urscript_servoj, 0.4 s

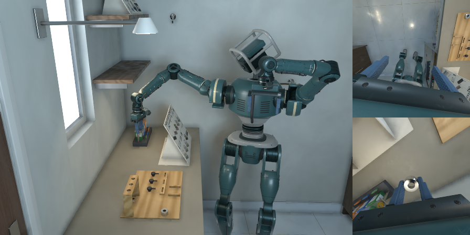R joints 35 117 -68 88 -63 63 -117, 208 -667 991, 0 1 -100, 100 -7 0, 33. L joints 134 22 -103 88 -50 97 -116, 411 68 1261, 0 0 -100, 0 -100 0, 110. Torso joints 446. Base. Camera 1738 124 1683, -89 -32 -34, -33 94 -1
servoj([0.6076, 2.0457, -1.1953, 1.5327, -1.1075, 1.1011, -2.0439]) # right
rq_move(179) # right
servoj([2.3315, 0.3845, -1.7902, 1.5348, -0.8763, 1.6872, -2.0269]) # left
rq_move(0) # left
set_torso([0.446])
set_base([0.000, 0.000, 0.0000])

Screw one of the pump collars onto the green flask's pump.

servoj([0.7269, 2.0678, -1.4536, 1.2587, -0.9672, 1.1150, -2.4264]) # right
rq_move(254) # right
servoj([2.3318, 0.3837, -1.7904, 1.5347, -0.8767, 1.6874, -2.0266]) # left
